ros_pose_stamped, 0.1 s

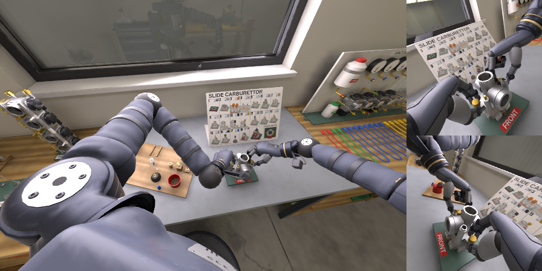R 517 27 83, -25 25 -93, 9 97 23, 11, tips 14 32 124, 24 58 125, 7 59 125, -10 40 62, -21 40 56. L 450 102 82, 33 -24 -92, -91 -35 -24, 10, tips 16 -33 124, 24 -59 125, 5 -58 125, -10 -40 62, -21 -40 56. Base. Head 32 48. Camera 117 42 632, 56 36 -74, 54 -84 0
right_pose: {position: {x: 0.5166, y: 0.0272, z: 0.0827}, orientation: {x: -0.029, y: -0.983, z: -0.123, w: 0.133}}
right_gripper: {position: 0.0111}
right_thumb: {thumb_x: 0.0145, thumb_y: 0.0322, thumb_z: 0.1240}
right_index: {index_x: 0.0240, index_y: 0.0580, index_z: 0.1253}
right_middle: {middle_x: 0.0067, middle_y: 0.0585, middle_z: 0.1252}
right_ring: {ring_x: -0.0096, ring_y: 0.0401, ring_z: 0.0619}
right_little: {little_x: -0.0209, little_y: 0.0396, little_z: 0.0562}
left_pose: {position: {x: 0.4502, y: 0.1016, z: 0.0818}, orientation: {x: -0.794, y: 0.572, z: -0.206, w: 0.000}}
left_gripper: {position: 0.0105}
left_thumb: {thumb_x: 0.0160, thumb_y: -0.0332, thumb_z: 0.1241}
left_index: {index_x: 0.0244, index_y: -0.0592, index_z: 0.1254}
left_middle: {middle_x: 0.0053, middle_y: -0.0583, middle_z: 0.1245}
left_ring: {ring_x: -0.0096, ring_y: -0.0401, ring_z: 0.0617}
left_little: {little_x: -0.0207, little_y: -0.0399, little_z: 0.0560}
base: {forward: 0.0000, left: 0.0000, turn_left: 0.000}
head: {pan: 0.566, tilt: 0.838}

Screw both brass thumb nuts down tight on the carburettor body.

right_pose: {position: {x: 0.5158, y: 0.0284, z: 0.0835}, orientation: {x: -0.177, y: -0.967, z: -0.144, w: 0.109}}
right_gripper: {position: 0.0000}
right_thumb: {thumb_x: 0.0171, thumb_y: 0.0562, thumb_z: 0.1155}
right_index: {index_x: 0.0215, index_y: 0.0465, index_z: 0.1208}
right_middle: {middle_x: 0.0057, middle_y: 0.0465, middle_z: 0.1197}
right_ring: {ring_x: -0.0096, ring_y: 0.0401, ring_z: 0.0589}
right_little: {little_x: -0.0204, little_y: 0.0402, little_z: 0.0542}
left_pose: {position: {x: 0.4503, y: 0.1020, z: 0.0828}, orientation: {x: -0.694, y: 0.689, z: -0.206, w: -0.033}}
left_gripper: {position: 0.0000}
left_thumb: {thumb_x: 0.0170, thumb_y: -0.0568, thumb_z: 0.1146}
left_index: {index_x: 0.0214, index_y: -0.0477, index_z: 0.1209}
left_middle: {middle_x: 0.0053, middle_y: -0.0487, middle_z: 0.1200}
left_ring: {ring_x: -0.0096, ring_y: -0.0400, ring_z: 0.0587}
left_little: {little_x: -0.0207, little_y: -0.0398, little_z: 0.0540}
